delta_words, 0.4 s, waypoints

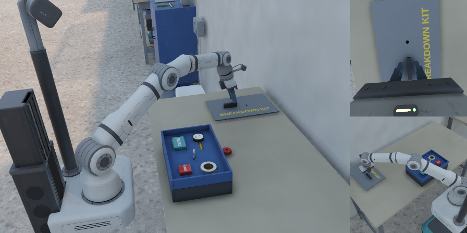R 239 755 1474, 26 97 4, 16 0 -99, 32. Base. Camera 813, -3 49 87, 100 7 0

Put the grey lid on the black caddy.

R right 6 down 28 away 1
